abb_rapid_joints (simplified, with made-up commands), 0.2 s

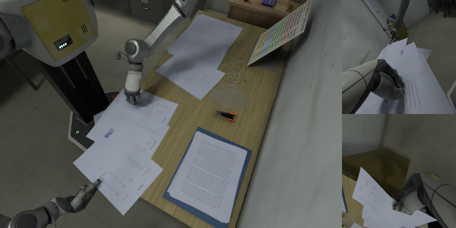R joints 23 76 -56 82 -39 58 -110, 515 -349 19, 8 100 -6, 0 -6 -100, 0, tips 17 40 136, 18 55 136, 7 47 80, -11 44 71. L joints 92 41 -136 136 -17 -44 111, 373 18 17, 2 -5 -100, -46 89 -5, 1, tips 17 -42 133, 25 -60 135, 7 -59 135, -11 -44 70. Torso joints 638. Base. Camera 829 -322 761, -30 43 -85, 82 57 0
T_ROB_R: MoveAbsJ [23.2,75.9,-55.6,81.7,-38.8,58.5,-110.2], v10, fine, tool0;
T_ROB_R: g_MoveTo 0.0;
T_ROB_R: Set_thumb [16.6,39.5,135.5];
T_ROB_R: Set_index [18.5,55.3,135.5];
T_ROB_R: Set_middle [6.8,47.1,80.3];
T_ROB_R: Set_ring [-10.7,43.6,71.1];
T_ROB_L: MoveAbsJ [91.7,41.3,-136.3,136.3,-16.8,-43.9,110.6], v10, fine, tool0;
T_ROB_L: g_MoveTo 1.0;
T_ROB_L: Set_thumb [17.3,-42.4,133.1];
T_ROB_L: Set_index [24.8,-60.2,135.0];
T_ROB_L: Set_middle [6.6,-59.0,134.8];
T_ROB_L: Set_ring [-10.6,-43.7,70.1];
Set_torso [637.8];
Set_base [0.0,0.0,0.0];

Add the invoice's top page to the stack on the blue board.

T_ROB_R: MoveAbsJ [26.2,81.0,-55.9,87.9,-42.1,56.9,-102.4], v200, fine, tool0;
T_ROB_R: g_MoveTo 0.5;
T_ROB_R: Set_thumb [18.1,52.1,132.0];
T_ROB_R: Set_index [19.9,45.4,132.0];
T_ROB_R: Set_middle [6.8,47.1,78.7];
T_ROB_R: Set_ring [-10.7,43.6,69.5];
T_ROB_L: MoveAbsJ [91.7,41.3,-136.3,136.2,-16.7,-43.9,110.6], v10, fine, tool0;
T_ROB_L: g_MoveTo 5.1;
T_ROB_L: Set_thumb [16.5,-40.4,133.6];
T_ROB_L: Set_index [25.0,-62.1,135.6];
T_ROB_L: Set_middle [6.7,-60.0,135.4];
T_ROB_L: Set_ring [-10.6,-43.7,69.3];
Set_base [0.1,0.1,0.0];
